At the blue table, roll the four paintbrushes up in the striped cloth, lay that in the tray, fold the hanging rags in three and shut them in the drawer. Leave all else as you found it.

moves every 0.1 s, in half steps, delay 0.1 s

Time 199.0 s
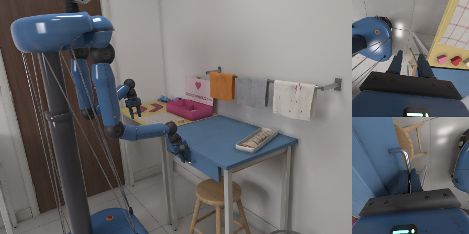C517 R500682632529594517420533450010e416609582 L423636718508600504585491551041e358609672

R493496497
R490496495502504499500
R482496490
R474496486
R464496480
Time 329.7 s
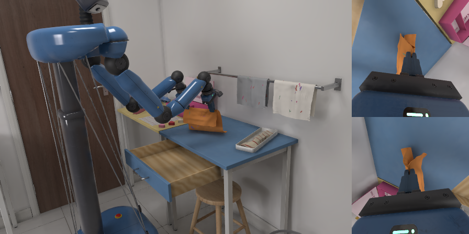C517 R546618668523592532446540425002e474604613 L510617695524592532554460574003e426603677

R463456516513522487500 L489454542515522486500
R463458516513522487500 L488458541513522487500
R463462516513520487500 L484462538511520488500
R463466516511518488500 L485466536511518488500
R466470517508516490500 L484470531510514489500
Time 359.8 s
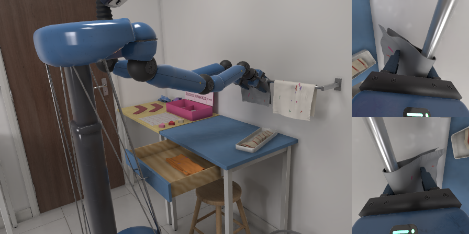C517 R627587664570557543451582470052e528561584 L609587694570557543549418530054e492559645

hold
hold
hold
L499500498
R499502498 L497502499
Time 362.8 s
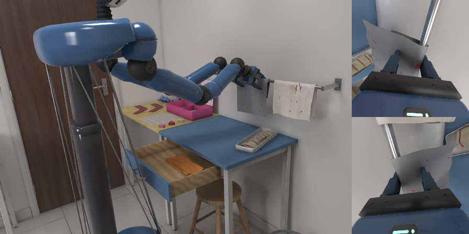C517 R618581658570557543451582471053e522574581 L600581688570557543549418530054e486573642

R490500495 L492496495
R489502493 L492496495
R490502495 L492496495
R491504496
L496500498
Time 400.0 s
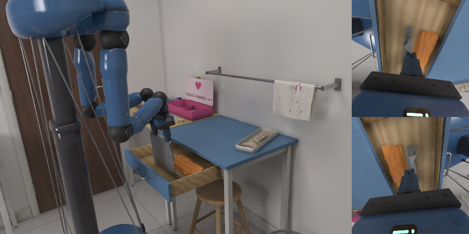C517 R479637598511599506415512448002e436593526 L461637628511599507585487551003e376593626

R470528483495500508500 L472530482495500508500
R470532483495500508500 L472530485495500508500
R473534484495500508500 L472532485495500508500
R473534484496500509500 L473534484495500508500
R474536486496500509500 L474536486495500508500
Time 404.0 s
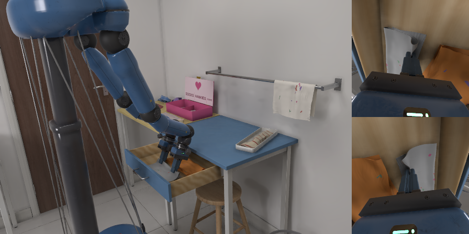C517 R483683601462589476424455454002e464585563 L465683631461589476576546546003e424584633

hold
R500500500500500500520 L500500500500500500520
R500500500
hold
hold
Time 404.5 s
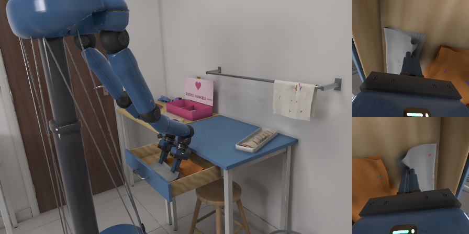C517 R483683601462589476423455454002e464585563 L465683631461589476576545546004e423584633

hold
hold
hold
hold
R504496502 L504496502
R508492505501500502500 L509492504
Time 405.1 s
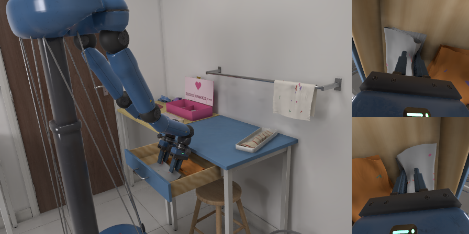C517 R483682601462589476424455454022e464585563 L465682631461589476576545546023e424584633

R511488507 L510488505
R514486508500500500503 L511486507500500500503
R517480508501500497500 L515480509503500498500
R518472510503500493500 L521472510505500492500
R518466510507500489500 L518466510507502489500
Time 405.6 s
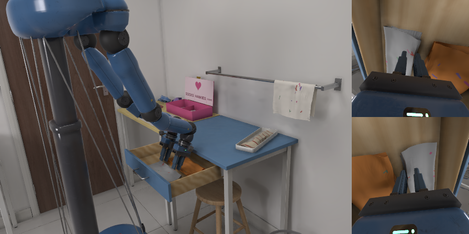C517 R488677603463590478423457453023e464585563 L470677633464591478577542547026e422584633

R516462511509500485504 L516462511509500487500
R511460507509500485500 L511460507509500485500
R508456505509500485500 L508456505508500483503
R507452503510500482500 L507452503510500482500
R505448504510500482503 L507448503512500481500
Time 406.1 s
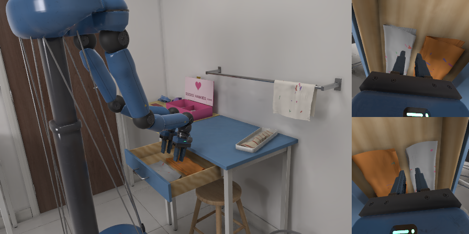C517 R491667605476596486418472450027e457589555 L473667635476596486582528550029e412589631

R503442501512500481500 L503444501512500481500
R502444499510500479500 L501444502512500481500
R500466500506500487500 L500466500507500489500
L500490500502500496500
hold
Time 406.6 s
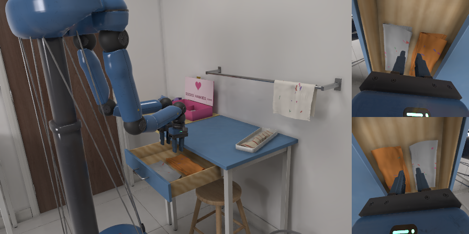C517 R491654605491599494415489449030e449592545 L473654636491599495585510551029e400592628

hold
L500500500
hold
R499482503504500495500 L499484503504500495504
R505454511510500486500 L504456510508500486500
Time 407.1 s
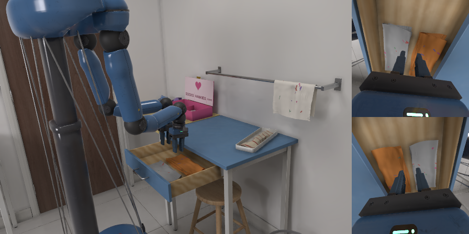C517 R492654606491599494415490449030e449592546 L474654636491599495585510551029e400592628

R510436515512498481504 L510436515510500482506
R512434516512498481500 L513432518512500481500
R518436517510500482506 L518436517510500482507
R526436519511500484500 L525438517511500484500
R534438521509500485500 L533438519509500485500
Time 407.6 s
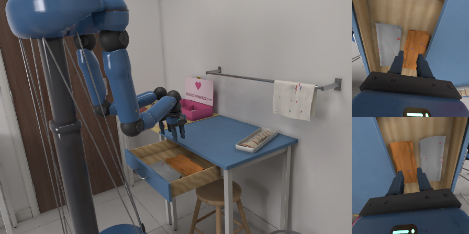C517 R496635611510599507415512448036e446593543 L478635641510599506585488551036e394593628

R540440522508500486500 L540438522509500485500
R544440524508500486504 L545440526508500486504
R548440527508500486500 L549442528509500487500
R551442529508500486500 L551442529509500487500
R553444531509500487500 L553442531508500486500
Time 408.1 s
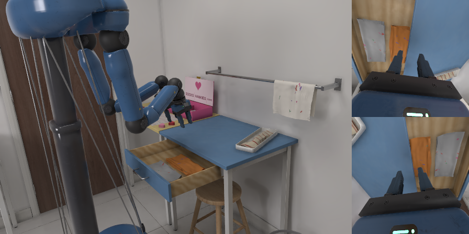C517 R509618618523596514418527449040e451591550 L490618648523596514582473550040e403591629

R554444532509500487504 L554444532508500486504
R554446532508500486500 L553448531509500487500
R553450531508500486500 L553450531509500487500
R553452531507500489500 L554450532506500487500
R555452531507500489500 L555450531506500487500
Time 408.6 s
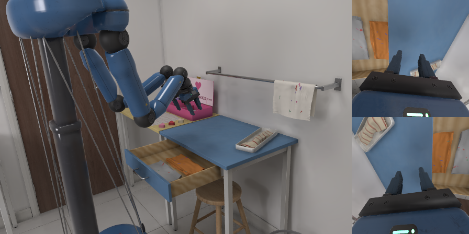C517 R522605626533592521422540452044e458588557 L504605656534592521579461547044e413588631

R555452531508500486500 L555452531509500487500
R556452533508502486504 L556454533509500487504
R557454535507502489500 L556454533508500486500
R559454534507500489505 L559454534506500487505
R559454534508500486500 L560456535507500489500
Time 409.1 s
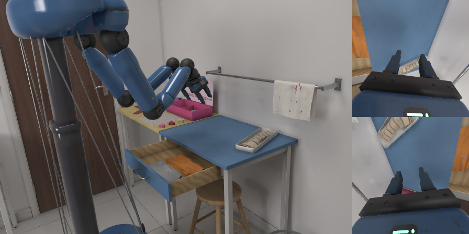C517 R538592636544586527427551455044e467583567 L520592666544585527573448544049e425583635

R561456537508500486506 L560456535509500487500
R563458536507500489500 L563456536507498489500
R563458536507500489500 L564458538507500489500
R564460538507500489500 L564460538506500487503
R567462538507500489500 L566462537506500487500
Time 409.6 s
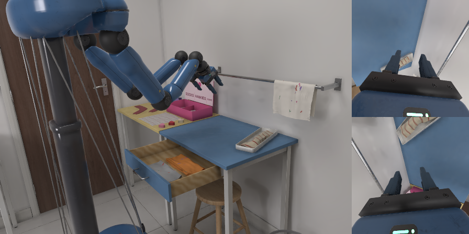C517 R557579648554578533434563460050e479573577 L539579678554577533566437540052e440573641

R568462540507500489500 L567462538507500489500
R568462540507500489504 L568464540507500489500
R568464540507500489500 L571466541507500489500
R553474531506498491500 L554474530506500491500
R525488513 L523488514
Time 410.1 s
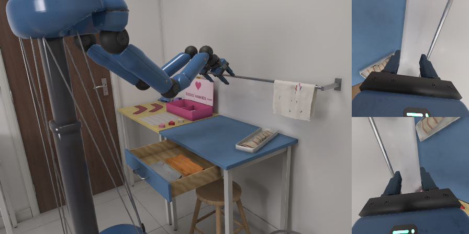C517 R574570658561570537440571463050e487563583 L556571688561570537560429537052e449563645

hold
L496496498
hold
hold
hold
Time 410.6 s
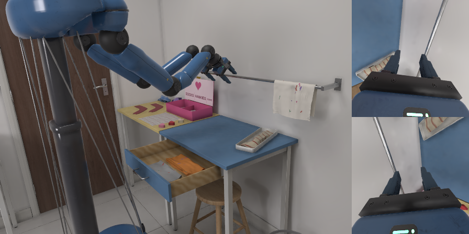C517 R576570659561569538441572464054e489561584 L557570689561569538559428536052e451561646

hold
hold
hold
B501495500
B503487500
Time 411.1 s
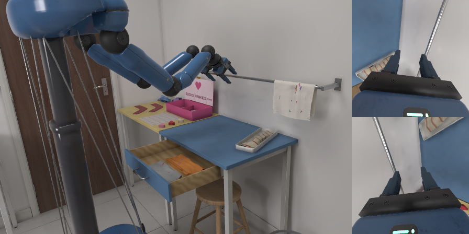C517 R576570659561570538441572463054e489561584 L558570689561569538559428536052e451561646

B505477501
L507500493 B508467500
B510458500
R507502493 B512451500
L504500495500500500500 B513446500
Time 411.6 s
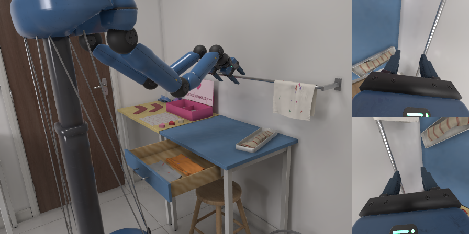C517 R590570645561570538441572463054e503561570 L572570675561569538559428536052e465561631

B514441500
B515438500
B515437500
B515436500
B515437500
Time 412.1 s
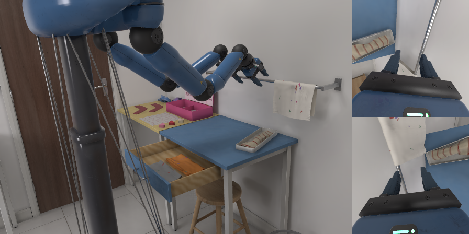C517 R615570619561570538441572463054e528561544 L597570649562569538559428536052e491561606

B515439499
B514443499
B512448500
B510455501
B509462500
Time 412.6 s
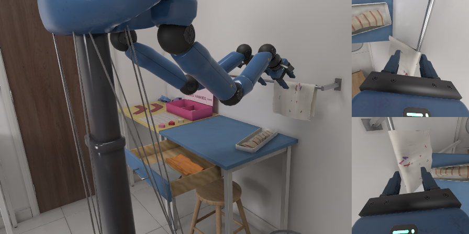C517 R637570598561570538441572464054e547561525 L619570628561569538559428536052e510561587

B507470500
B505480500
B503489500
hold
hold
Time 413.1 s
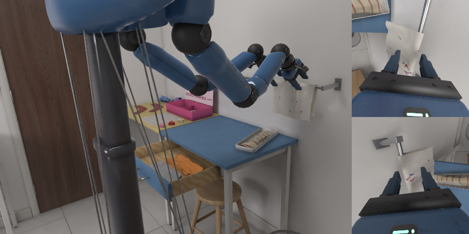C517 R646570589561570538441572464054e558561514 L628570619561569538559428536052e520561576

hold
hold
hold
hold
hold
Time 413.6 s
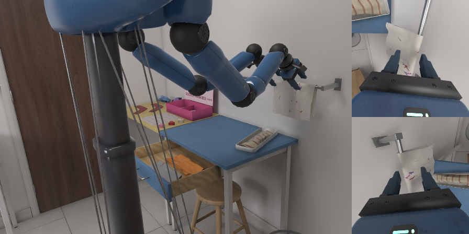C517 R645570589561570538441572464054e558561514 L627570619562569538559428536052e520561576

hold
hold
R514512515501500494500 L514512515502500496500
R532528527505502490500 L532528527505500490500
R538532530506502491500 L538532530505500490500
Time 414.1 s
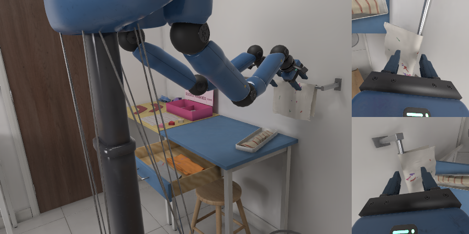C517 R647572591563567539443574464054e558560515 L629572621563567539558426535052e521560577

R536530527506500491500 L538530526505500492500
R534526521505500492500 L534526521505500492500
R530524517503500493500 L530524517505500492500
R527522516503500493500 L527522516503500493500
R527520516503500493500 L526520514501500494500
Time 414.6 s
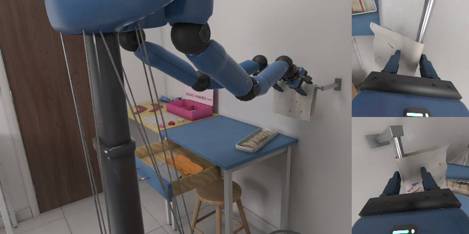C517 R658580599568561541448580468054e562554518 L640581628568560541551420532052e524555580

R526520514504500495500 L524520516502500496500
R522520512502500496500 L523520514502500496500
R519516512 L519518512502500496500
R514514508502500499500 L514512508
R508510505 L508510505
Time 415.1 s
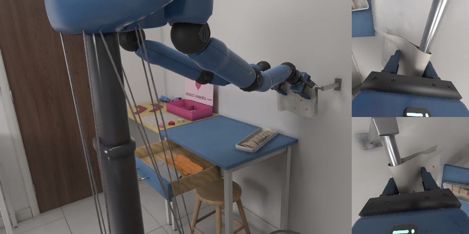C517 R664586602570558542451582470054e566546521 L646586632570557543549418530052e529547582

R504508502 L504508502
R501504502 L501504502
hold
hold
hold
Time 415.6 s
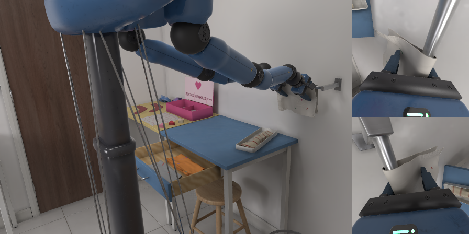C517 R664587603570557543451582470054e567544522 L646587633570557543549418530052e530545582

hold
hold
R501500497 L501498497
hold
L502500499
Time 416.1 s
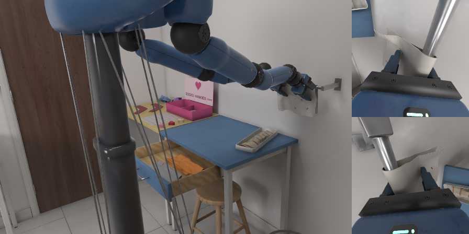C517 R664587602570557543451582470054e567544522 L646587632570557543549418530052e530545582

R502498499
hold
hold
hold
R497502499 L499500498
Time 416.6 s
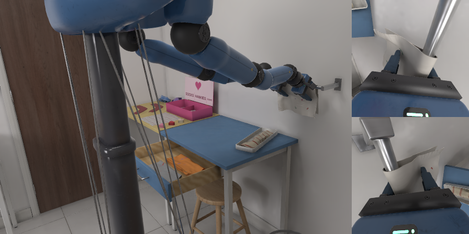C517 R665587602570557543451582470054e567544522 L646587632570557543549418530052e530544582

R496504498 L496502498
R496506498 L496504498
R496506498 L496506498
R493508497500500500497
R493508497500500500509
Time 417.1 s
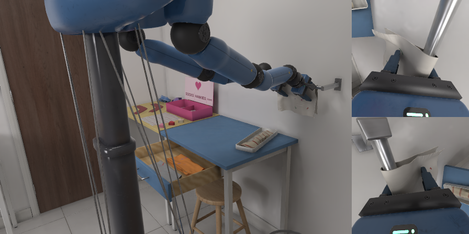C517 R664587602570557543451582470055e567545521 L646587632570557543549418530053e530545582

R496508498 L497504499
R496508498
R493506497 L496502498
R492504495 L493502497
R491502494 L491500494
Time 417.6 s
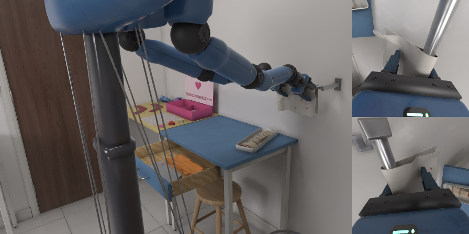C517 R664587602570558543451582470055e566546521 L646587632570557542549418530053e529546582

R489500493 L489498493
R486500492 L489496493
R486498492 L489496493
R486500492 L487496491
R486500492 L486496492
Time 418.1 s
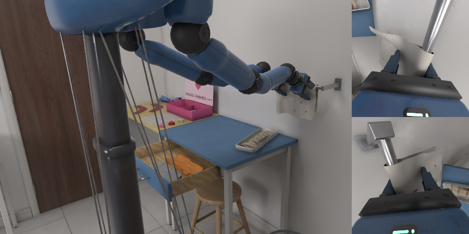C517 R662585601570557543451582470055e564551519 L644585631570557543549418530053e527551581

R486498492 L487496494
R485498491 L487494494
R483498492 L487494491
R483498492 L486494490
R483500492 L486494492
